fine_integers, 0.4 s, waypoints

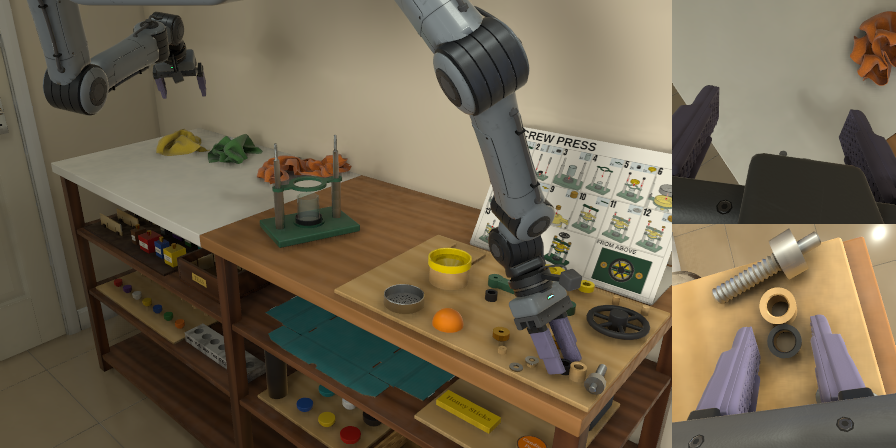R 6 -628 29, -32 -44 -84, -82 58 0, 40. L 608 324 320, 54 16 -83, 31 -95 2, 94. Base. Camera -896 -480 648, 89 23 -40, 24 -97 -2
557,-62803,2931,11961,-23147,3519,3996,60755,32411,31984,-28995,-4763,-8962,9400,0,0,0

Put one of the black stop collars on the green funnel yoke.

564,-62809,2951,11954,-23155,3523,0,60778,32391,31990,-28997,-4762,-8963,9400,1,2,-1
